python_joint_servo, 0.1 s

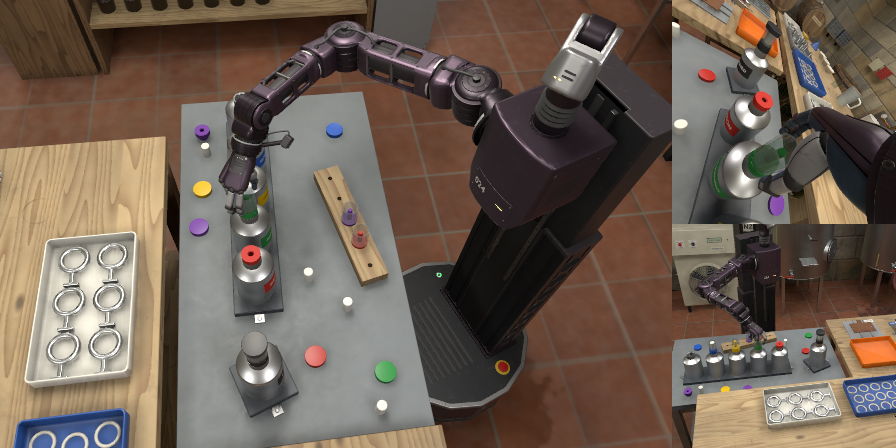R joints 74 67 -78 90 95 -53 -20, 534 -291 225, 0 -1 -100, 78 63 0, 60, tips 14 2 104, 21 75 105, 3 74 105, -8 35 51, -18 33 45. Torso joints 701. Base. Camera 715 400 1250, -27 -45 -85, -88 47 4
arm.servo_j([1.298, 1.162, -1.358, 1.571, 1.665, -0.919, -0.350])
arm.gripper.move(0.060)
arm.move_thumb(0.014, 0.002, 0.104)
arm.move_index(0.021, 0.075, 0.105)
arm.move_middle(0.003, 0.074, 0.105)
arm.move_ring(-0.008, 0.035, 0.051)
arm.move_little(-0.018, 0.033, 0.045)
torso.move(0.701)
base.move(0.000, 0.000, 0.000)

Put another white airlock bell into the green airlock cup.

arm.servo_j([1.316, 1.165, -1.349, 1.577, 1.668, -0.945, -0.342])
arm.gripper.move(0.057)
arm.move_thumb(0.013, 0.004, 0.105)
arm.move_index(0.020, 0.074, 0.105)
arm.move_middle(0.005, 0.075, 0.105)
arm.move_ring(-0.008, 0.034, 0.054)
arm.move_little(-0.018, 0.034, 0.047)
